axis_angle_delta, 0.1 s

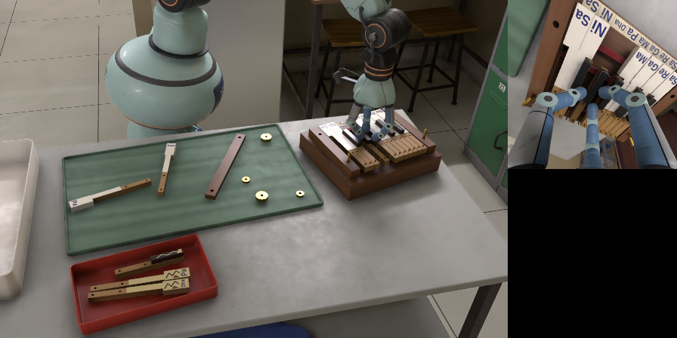R 426 -348 93, -1 0 -100, 89 46 0, 23, tips 0 -19 146, 17 10 147, -17 10 147. Base. Camera 192 -1398 818, -2 78 -63, 100 4 1

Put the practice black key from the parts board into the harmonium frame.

position: 0.0 0.0 0.9; gripper: 4.8; thumb: 0.0 -1.8 0.0; index: 1.2 0.7 0.0; middle: -1.2 0.7 0.0
base: 0.0 0.0 0.0
